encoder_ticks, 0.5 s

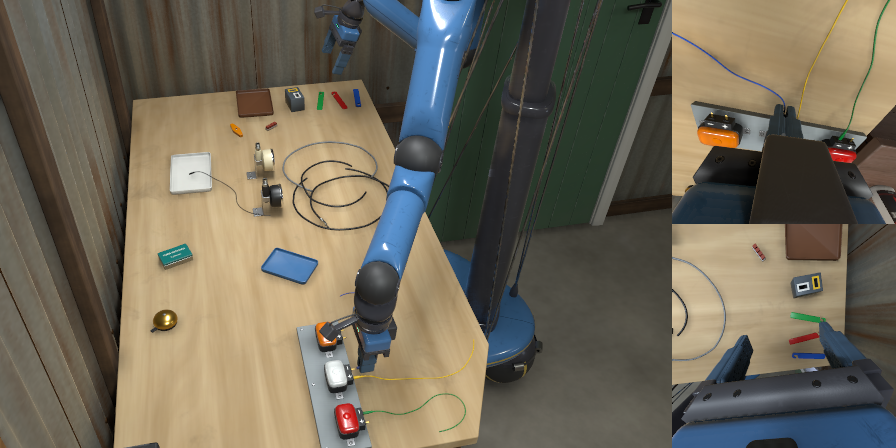R joints -5 -6 130 0 -104 150, 434 -185 194, 34 3 -94, 54 -82 17, 94. L joints 88 26 61 2 -86 121, 107 729 37, 4 3 -100, -49 87 0, 4. Torso joints 758. Base. Camera -36 1512 1081, 20 -73 -65, -96 -27 1
1991,1974,3533,2046,864,3756,94,3050,2346,2743,2076,1073,3426,4,758,0,0,2048

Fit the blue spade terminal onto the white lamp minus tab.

1991,1975,3532,2046,864,3756,94,3048,2355,2726,2077,1076,3427,0,758,0,0,2048
